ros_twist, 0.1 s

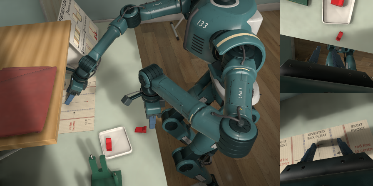R 680 -35 17, 57 -1 -82, -2 -100 0, 69. L 337 267 135, 1 -1 -100, 0 -100 1, 38. Base. Camera 419 885 869, -6 -72 -69, -99 12 -4

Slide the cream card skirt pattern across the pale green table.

right_twist: {linear: {x: 0.000, y: 0.000, z: 0.000}, angular: {x: 0.00, y: 0.00, z: 0.00}}
right_gripper: {position: 0.070}
left_twist: {linear: {x: 0.000, y: 0.000, z: 0.000}, angular: {x: 0.00, y: 0.00, z: 0.00}}
left_gripper: {position: 0.038}
cmd_vel: {linear: {x: -0.008, y: -0.025}, angular: {z: 0.00}}
